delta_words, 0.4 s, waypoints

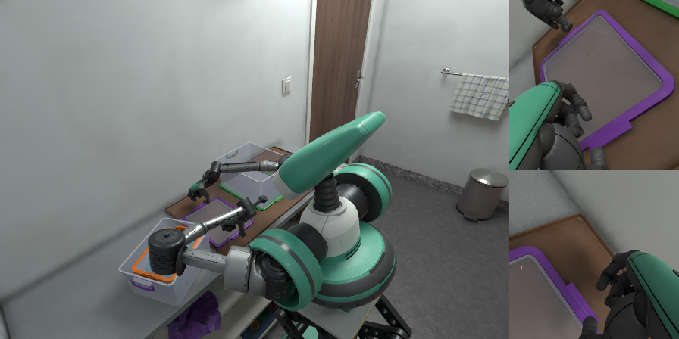R -310 833 1041, 0 100 0, -93 0 36, 21, tips 16 22 106, 17 72 107, 7 43 74, -10 40 66, -21 39 60. L -126 837 837, 1 100 -1, 70 -1 -72, 21, tips 16 -22 106, 17 -72 107, 6 -44 74, -10 -41 66, -21 -39 60. Base. Camera 866, -3 54 84, 100 6 0

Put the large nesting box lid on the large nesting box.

R down 28 near 2 tipaway 0 open 1t500500500i500500500m500500500r500500499l500500500 L down 23 away 6 tipaway 0 open 1t500500500i500500500m500500499r500500500l500500500 B500500500
